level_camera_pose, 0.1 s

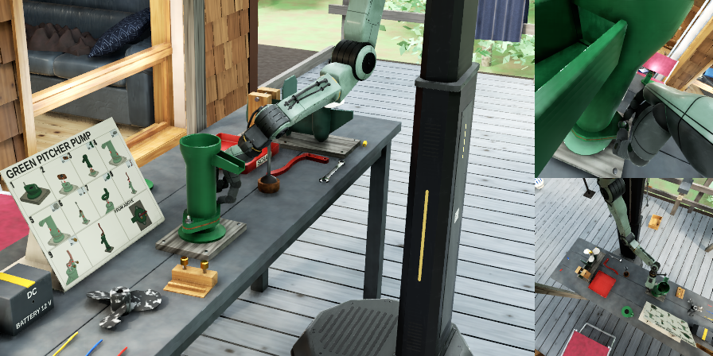R -127 907 2019, -12 97 -20, -88 -1 47, 10, tips 22 35 128, 24 77 130, 8 52 89, -13 48 79. Base. Camera 1761, 0 38 92, 100 -1 0
R468727755488597480412499547010t500500500i500500500m500500500r500500500 B500500500

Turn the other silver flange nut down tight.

R468726755492597478406500534011m500500501r500501500
